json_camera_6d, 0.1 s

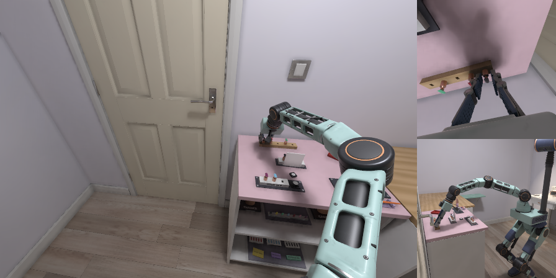R 312 -1 943, 7 39 92, -99 -8 11, 25. Base. Camera 583, 0 -82 -57
{"arm": {"position": [0.312, -0.001, 0.943], "rotation": [-0.115, 0.915, -0.386, -0.991, -0.080, 0.106], "gripper": 0.025}, "base": [0.000, 0.000, 0.000]}

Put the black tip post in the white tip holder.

{"arm": {"position": [0.313, -0.001, 0.943], "rotation": [-0.115, 0.915, -0.386, -0.991, -0.079, 0.106], "gripper": 0.007}, "base": [0.000, 0.000, 0.000]}
